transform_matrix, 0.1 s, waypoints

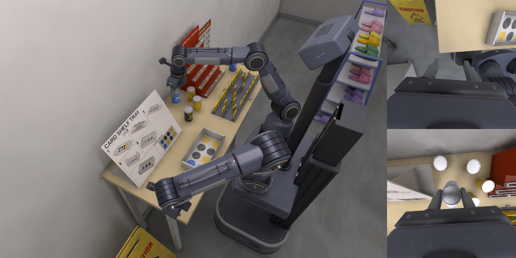R 561 9 991, 18 0 -98, 1 -100 0, 45. L 250 475 959, -1 -26 -97, -6 -96 26, 60. Base. Camera 35 755 1851, 31 -53 -79, -88 -48 -2
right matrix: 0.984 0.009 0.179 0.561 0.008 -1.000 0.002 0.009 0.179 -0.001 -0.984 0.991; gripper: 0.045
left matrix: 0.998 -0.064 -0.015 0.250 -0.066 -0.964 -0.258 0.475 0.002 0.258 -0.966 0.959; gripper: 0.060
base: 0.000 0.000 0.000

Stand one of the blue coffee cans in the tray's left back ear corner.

right matrix: 0.985 -0.011 0.175 0.543 -0.012 -1.000 0.002 0.027 0.175 -0.004 -0.985 0.998; gripper: 0.035
left matrix: 0.998 -0.060 -0.018 0.250 -0.063 -0.964 -0.257 0.474 -0.002 0.257 -0.966 0.959
